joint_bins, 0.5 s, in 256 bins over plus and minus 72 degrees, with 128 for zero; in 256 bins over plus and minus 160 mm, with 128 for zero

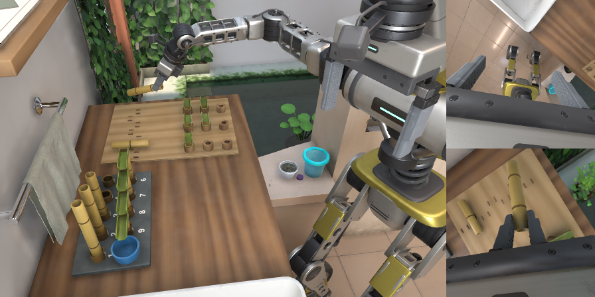R joints 80 100 -81 85 -106 63 36, 368 -690 153, 37 -38 -85, -72 -70 0, 22. L joints 160 12 -133 67 -23 105 -143, 388 109 480, 0 0 -100, 0 -100 0, 110. Torso joints 391. Base. Camera 737 333 748, -40 -66 -64, -85 53 -2

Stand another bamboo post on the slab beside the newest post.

138 107 150 125 126 188 161 24 128 128 128 128 128 128 128 255 128 128 128 128
